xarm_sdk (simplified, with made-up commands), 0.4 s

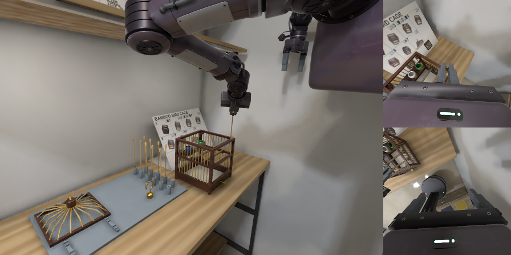R 439 -314 528, 0 0 -100, 0 -100 0, 110. L 496 -30 336, 58 -50 -65, -66 -75 -1, 7. Base. Camera -112 544 487, 83 -50 -27, -51 -86 4
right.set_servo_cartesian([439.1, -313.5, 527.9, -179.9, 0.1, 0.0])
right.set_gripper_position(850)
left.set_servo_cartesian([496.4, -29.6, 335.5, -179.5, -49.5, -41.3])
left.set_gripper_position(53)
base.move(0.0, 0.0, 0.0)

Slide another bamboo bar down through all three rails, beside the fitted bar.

right.set_servo_cartesian([438.9, -313.6, 527.9, -179.9, 0.1, 0.0])
left.set_servo_cartesian([496.9, -29.1, 311.8, -179.5, -49.6, -41.3])
left.set_gripper_position(32)
base.move(0.0, 0.1, 0.0)
